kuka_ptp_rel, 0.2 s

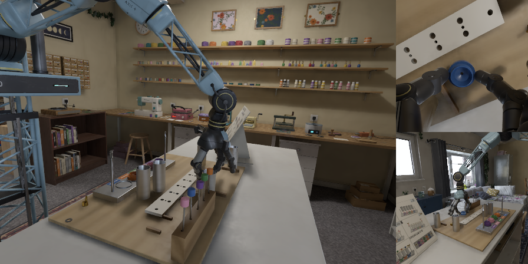R joints -6 68 24 76 -22 48 -33, 765 295 62, -15 7 -99, 41 91 0, 42, tips 0 -34 176, 30 108 169, 0 31 178, -30 108 169. Torso joints 690. Base. Camera 1042 -391 369, -42 88 -21, 90 44 5

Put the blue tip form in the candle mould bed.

PTP_REL {A1 1.13, A2 -3.10, A3 1.78, A4 1.56, A5 -0.49, A6 2.08, A7 0.86}
GRIP(27.1)
SET_index({index_x 0.0, index_y -5.4, index_z 3.3})
SET_ring({ring_x 0.0, ring_y -5.2, ring_z 3.2})
